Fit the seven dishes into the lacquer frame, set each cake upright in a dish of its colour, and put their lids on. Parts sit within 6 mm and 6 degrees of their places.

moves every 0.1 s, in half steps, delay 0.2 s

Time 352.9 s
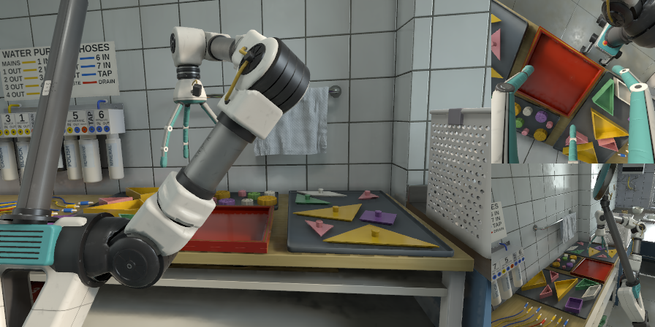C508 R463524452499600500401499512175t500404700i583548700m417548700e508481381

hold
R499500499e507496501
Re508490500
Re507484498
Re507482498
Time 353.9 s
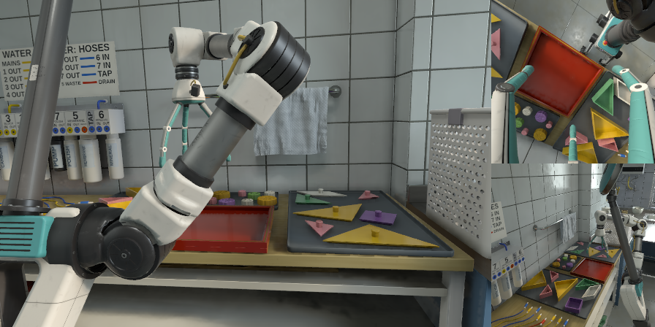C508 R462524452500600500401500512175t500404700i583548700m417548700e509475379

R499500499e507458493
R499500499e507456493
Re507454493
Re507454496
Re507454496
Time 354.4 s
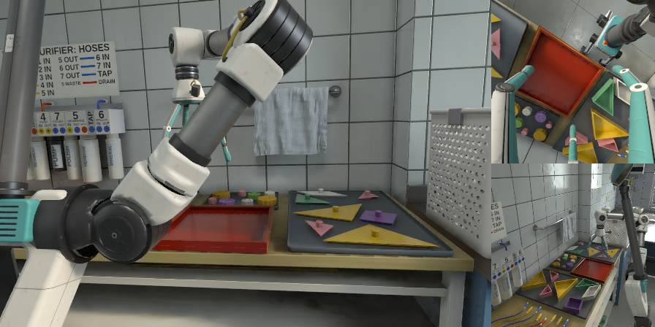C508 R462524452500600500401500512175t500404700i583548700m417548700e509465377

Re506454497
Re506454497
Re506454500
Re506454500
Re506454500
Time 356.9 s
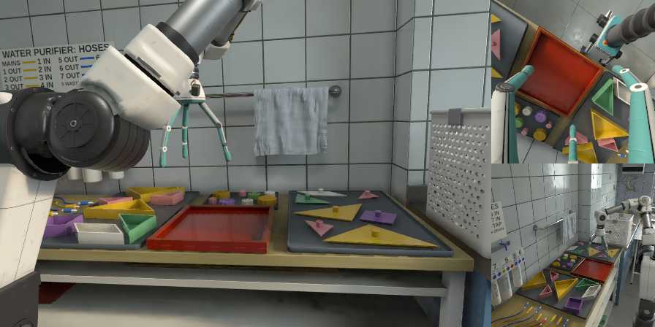C508 R462524452500600500401500512175t500404700i583548700m417548700e509431378

R528486491504504504500e526512467
R537486488506504503500e529514458
R544484486507506504500e533520451
R548486482506506506500e538530445
R553486479506504508500e541538440
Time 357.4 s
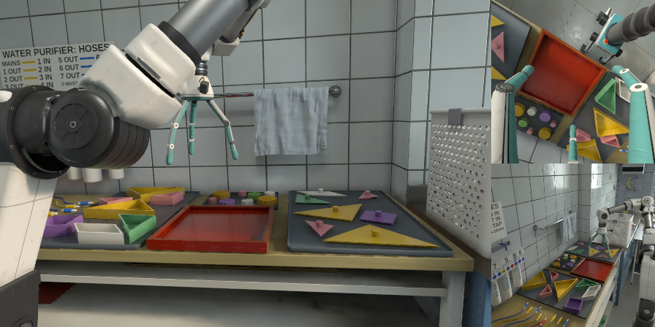C508 R469522450497600503401497515175t500404700i583548700m417548700e514434371

R556488476506504508500
R556490473507504510500
R553494470507502513500e549564434
R550502471507500513500e549572434
R546508469507498515500e550582439
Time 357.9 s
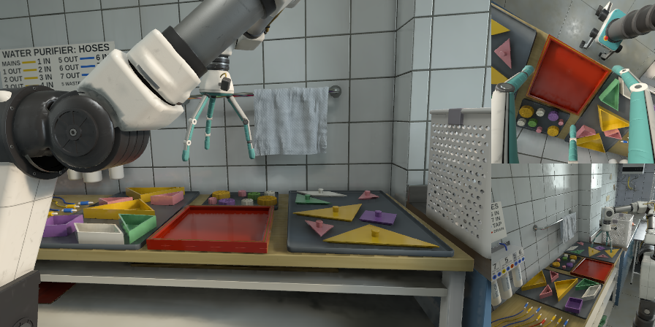C508 R480520446490599508402488518175t500404700i583548700m417548700e523443358

R537514469507496515500e550592445
R528520471507492518500e550602454
R518528476507488518500
R505532483509484520500e545616476
R493536487507478518500e541620492
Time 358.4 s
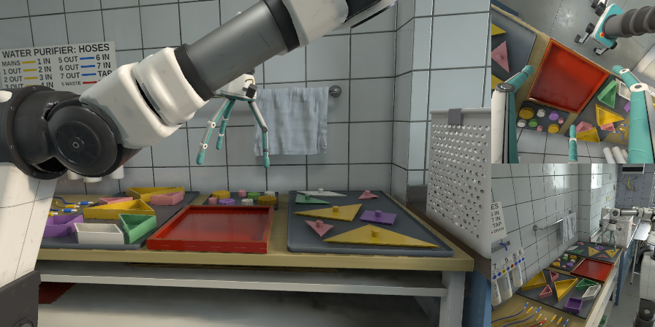C508 R488523440477596514404475513175t500404700i583548700m417548700e533462346

R477536495507474518500e537622510
R466536501507470518500e532620525
R452534507509466517500e526616536
R441532513509460514500e520606555
R430528516510456512500e511594569
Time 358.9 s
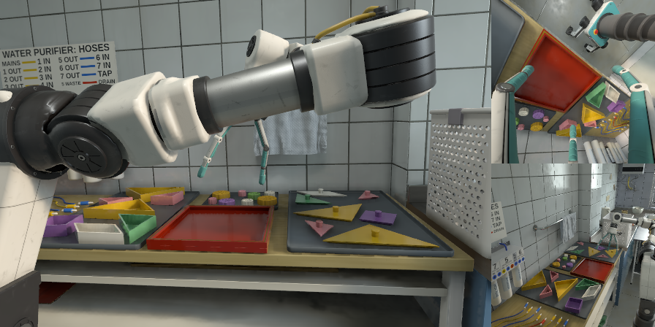C508 R483531439461591514408461493175t500404700i583548700m417548700e540487348

R423524520512454508500
R417518520511452505500e499566591
R413512519513450501500e492544595
R407506519514448497500e487518601
R403502518514444494500e483512608
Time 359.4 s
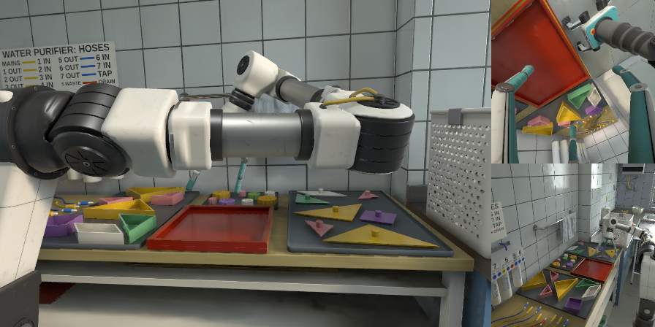C508 R468536443452587507418458462175t500404700i583548700m417548700e542507366

R407498516512446490500e477502611
R415496510514448486500e471492608
R421494507514448483500e470480601
R428492506514450480500e467472596
R435492504514454480500e462458586
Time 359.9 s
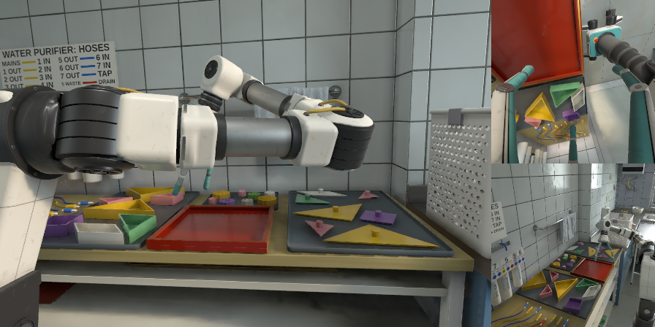C508 R450537446458591497437469429175t500404700i583548700m417548700e537507392

R441492501514458477500e462452577
R450492500512460476500e461448570
R458490498512462476500e462450563
R463490501512466476500e462446555
R470490502511470477500e466448545
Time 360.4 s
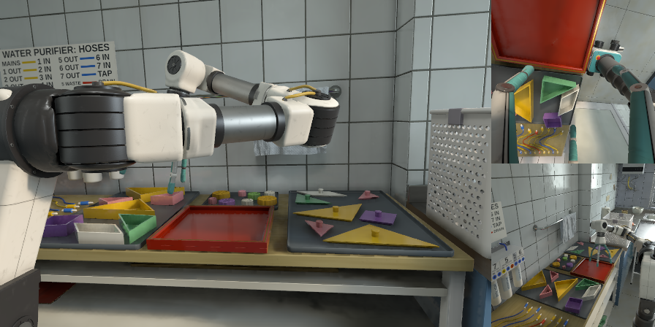C508 R439536447476597494459485410175t500404700i583548700m417548700e528497410

R476490499509474479500e468452536
R482492499508478480500e472458529
R486492500507482481500e475462523
R489494500505484483500
R490494499505488486500e485470513
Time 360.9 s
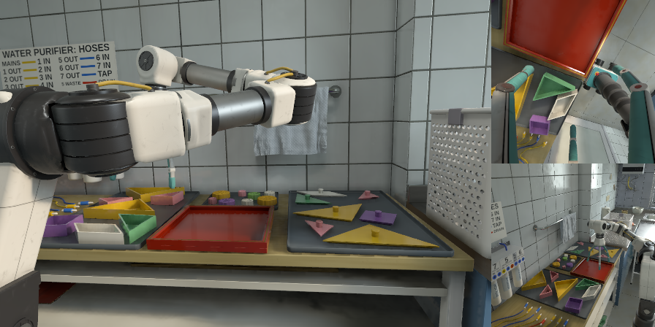C508 R436535448492600498476496403175t500404700i583548700m417548700e521487420

R492496500504490490500e487480507
R494496500503494494500
hold
hold
hold
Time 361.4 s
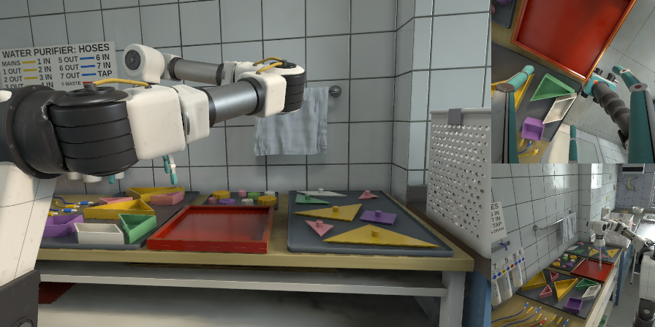C508 R435534448500600500482500402175t500404700i583548700m417548700e517482423

hold
R497498497
R497496494
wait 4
R491502497t500504500i496498500m504498500
R482508496t500510500i492495500m509495500
R466518492t500512500i490494500m510494500
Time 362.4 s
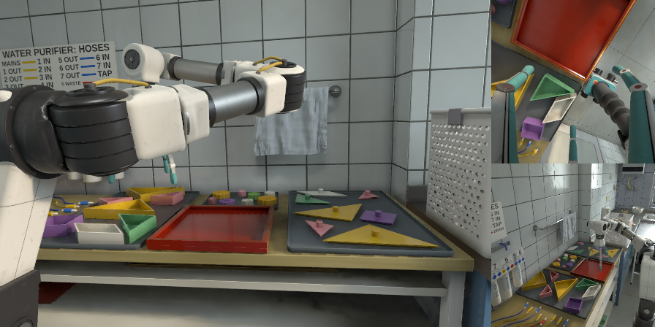C508 R435534448499600500482500402175t500404700i583548700m417548700e517482423

R450528491501500499500t500511500i490495500m509495500
R432542487t500511500i490495500m509495500
R415552485t500511500i491495500m509495500
R403560482t500511500i491494500m509495500e433508558
R398564480t500511500i491494500m509494500
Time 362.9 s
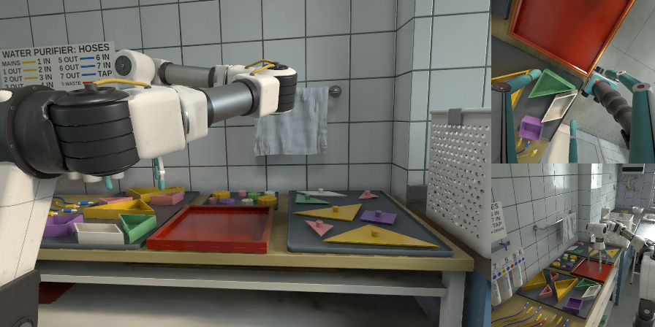C508 R426540447500600500482500402140t500424700i566539700m433539700e510483431

R396564478500500500500t500511500i491494500m509494500
R398564480t500511500i490495500m510494500
R406558482t500511500i490495500m510495500
R419550483t500511500i490494500m510495500
R437538487t500512500i490494500m510494500
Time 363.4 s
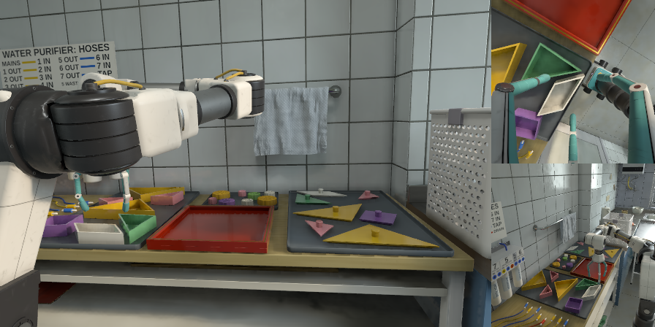C508 R405554444501600500482500402104t500443700i551529700m449529700e491486444

R456526491t500512500i490494500m510494500
R473516494t500512500i490494500m510494500
Rt500512500i489494500m511494500
Rt500512500i489494500m511494500
Rt500513500i489494500m511494500
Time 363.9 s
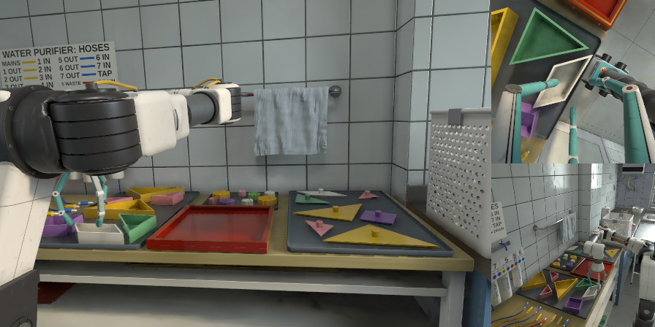C508 R395561442501600500482500402065t500463700i534520700m465520700e482489449

Rt500513500i489494500m511494500
Rt500506500i489493500m511494500
Rt500506500i495497500m505497500
Ri496497500m505497500
Rt500509498i491495497m509494497
